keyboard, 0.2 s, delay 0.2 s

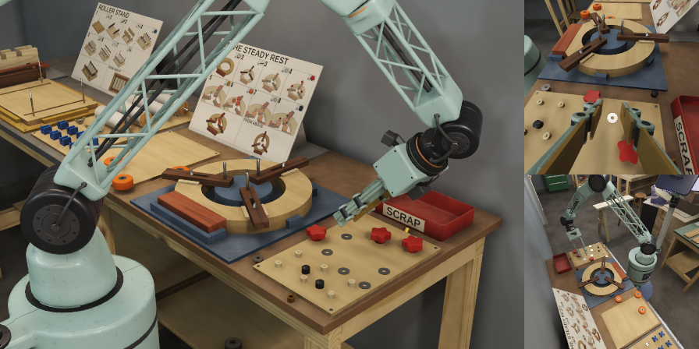R 194 763 1405, -52 75 41, 71 12 69, 39. Camera 827, 0 43 90, 100 1 0

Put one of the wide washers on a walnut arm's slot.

> f1 i6 q2 j3
